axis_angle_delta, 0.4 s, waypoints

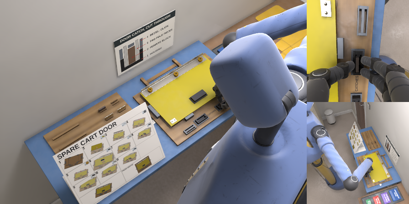R 348 -582 36, -7 1 -100, -96 27 7, 13, tips 0 -19 177, 15 16 178, -15 17 178. Base. Camera 17 407 1402, 36 -46 -81, -79 -62 1

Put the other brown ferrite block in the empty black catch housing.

position: 0.0 0.0 0.2; rotation: -0.75 -0.67 0.02 0.3; gripper: 1.6; thumb: 0.0 -0.1 -0.1; index: 0.0 0.2 0.0; middle: 0.0 0.2 0.0
